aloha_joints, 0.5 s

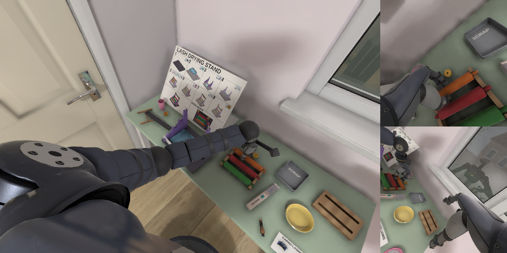R joints -51 53 36 138 58 -37 2, 378 -329 228, 32 12 -94, 88 32 34, 96, tips 15 -12 123, 24 105 125, 7 107 126, -10 40 65, -21 39 60. L joints 33 8 -44 75 17 -75 28, 559 44 26, -23 5 -97, -95 20 24, 19, tips 15 -30 124, 24 -64 125, 6 -64 125, -10 -41 58, -21 -40 53. Torso joints 798. Base. Head 33 51. Camera 114 41 703, 52 34 -78, 54 -84 0
[0.576, 0.140, -0.759, 1.312, 0.296, -1.302, 0.482, 0.20, 0.015, -0.030, 0.124, 0.024, -0.064, 0.125, 0.006, -0.064, 0.125, -0.010, -0.041, 0.058, -0.021, -0.040, 0.053, -0.890, 0.923, 0.630, 2.416, 1.015, -0.639, 0.035, 1.00, 0.015, -0.012, 0.123, 0.024, 0.105, 0.125, 0.007, 0.107, 0.126, -0.010, 0.040, 0.065, -0.021, 0.039, 0.060, 0.798, 0.000, 0.000, 0.000, 0.575, 0.898]

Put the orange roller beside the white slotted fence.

[0.482, 0.304, -0.701, 1.685, 0.348, -1.488, 0.497, 0.04, 0.016, -0.043, 0.120, 0.022, -0.059, 0.124, 0.005, -0.058, 0.123, -0.011, -0.042, 0.057, -0.021, -0.041, 0.051, -0.890, 0.923, 0.630, 2.417, 1.015, -0.639, 0.036, 1.00, 0.015, -0.012, 0.123, 0.024, 0.106, 0.124, 0.007, 0.107, 0.126, -0.010, 0.040, 0.065, -0.021, 0.039, 0.059, 0.798, 0.000, 0.000, 0.000, 0.572, 0.899]
